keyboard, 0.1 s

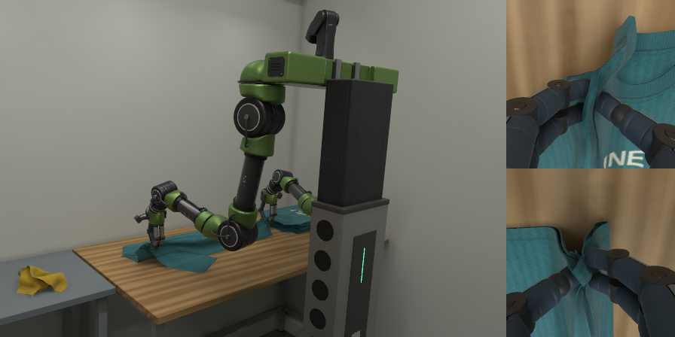R 98 566 1972, -3 100 3, 74 4 -68, 0, tips 0 -11 144, 12 3 146, -12 4 146. L -349 567 1558, -2 100 3, -61 -4 79, 1, tips 0 11 145, 12 -7 147, -12 -8 146. Base. Camera 1449, 1 16 99, 100 -5 0

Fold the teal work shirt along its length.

R> a3 r7 w3 L> a3 r7 w3 x1
